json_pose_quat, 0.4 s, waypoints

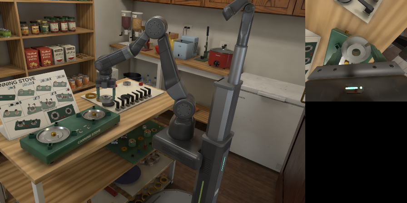R 509 165 144, 0 -1 -100, -80 -60 1, 81. Base. Camera -493 1019 732, 55 -72 -42, -78 -63 7
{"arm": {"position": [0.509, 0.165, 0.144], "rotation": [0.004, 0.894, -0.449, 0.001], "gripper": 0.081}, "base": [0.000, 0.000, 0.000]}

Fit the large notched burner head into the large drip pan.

{"arm": {"position": [0.492, 0.315, 0.143], "rotation": [0.002, 0.783, -0.622, 0.000], "gripper": 0.071}}
